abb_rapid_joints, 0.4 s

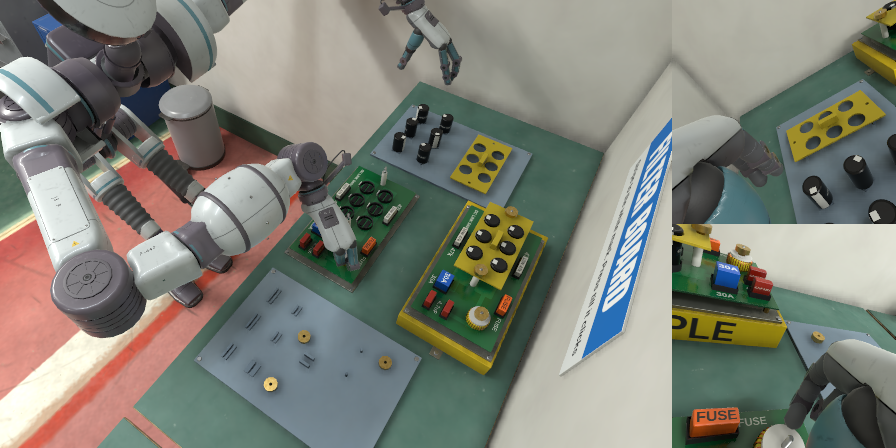R joints 126 28 -91 111 51 -100 117, 762 -4 842, 10 9 -99, 82 -58 3, 19, tips 23 31 134, 26 83 136, 9 56 79. L joints 52 99 -8 109 85 -59 27, 668 574 974, 2 -1 -100, -99 -10 -1, 119, tips 21 14 152, 30 -130 154, 6 -130 154. Torso joints 269. Base. Camera 1031 -477 1721, -31 50 -81, 84 54 2
T_ROB_R: MoveAbsJ [125.6,28.4,-91.2,110.7,51.0,-100.4,116.9], vmax, fine, tool0;
T_ROB_R: g_MoveTo 18.6;
T_ROB_R: Set_thumb [23.4,30.7,133.8];
T_ROB_R: Set_index [26.3,83.5,135.9];
T_ROB_R: Set_middle [8.7,56.1,79.1];
T_ROB_L: MoveAbsJ [51.7,99.2,-7.7,108.8,85.3,-59.4,27.4], vmax, fine, tool0;
T_ROB_L: g_MoveTo 119.0;
T_ROB_L: Set_thumb [21.4,13.5,151.9];
T_ROB_L: Set_index [29.9,-129.6,153.6];
T_ROB_L: Set_middle [5.8,-130.1,154.5];
Set_torso [268.8];
Set_base [0.0,0.0,0.0];

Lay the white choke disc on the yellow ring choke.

T_ROB_R: MoveAbsJ [125.8,28.4,-91.0,110.7,51.1,-100.5,116.8], vmax, fine, tool0;
T_ROB_R: g_MoveTo 3.3;
T_ROB_R: Set_thumb [23.5,37.5,130.9];
T_ROB_R: Set_index [27.5,74.4,132.6];
T_ROB_R: Set_middle [8.7,56.1,79.0];
T_ROB_L: MoveAbsJ [61.3,95.8,-14.7,109.0,83.8,-62.9,26.1], vmax, fine, tool0;
Set_torso [266.4];
Set_base [0.0,0.2,0.0];
